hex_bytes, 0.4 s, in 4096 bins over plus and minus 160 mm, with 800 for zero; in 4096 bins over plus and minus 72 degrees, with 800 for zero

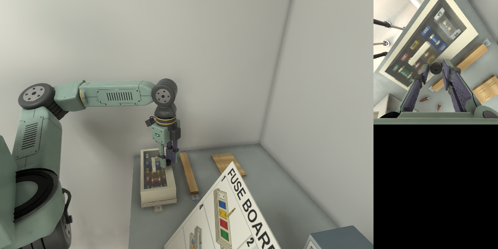R -60 435 564, 0 100 0, 58 0 81, 31. Base. Camera 524, 1 46 89, 100 -2 0

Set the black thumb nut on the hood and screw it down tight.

8008008007FF8017FBE2D800800800
